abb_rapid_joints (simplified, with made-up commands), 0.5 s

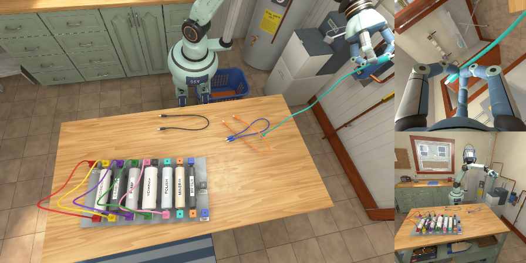R joints -48 18 70 -67 46 -47, 586 394 569, 93 9 -36, -25 86 -44, 4, tips 0 -13 134, 4 5 132, -3 10 131. Torso joints 304. Base. Camera 884 -197 937, -42 12 -90, 19 98 4
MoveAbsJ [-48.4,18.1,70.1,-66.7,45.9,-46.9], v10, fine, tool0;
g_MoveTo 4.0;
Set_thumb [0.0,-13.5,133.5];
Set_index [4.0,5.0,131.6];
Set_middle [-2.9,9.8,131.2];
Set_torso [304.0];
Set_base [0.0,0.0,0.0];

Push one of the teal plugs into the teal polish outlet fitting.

MoveAbsJ [-48.5,18.8,69.2,-66.2,45.1,-44.7], v20, fine, tool0;
g_MoveTo 0.0;
Set_thumb [0.0,3.5,122.6];
Set_index [-8.6,-5.3,117.7];
Set_middle [8.2,-4.7,118.1];
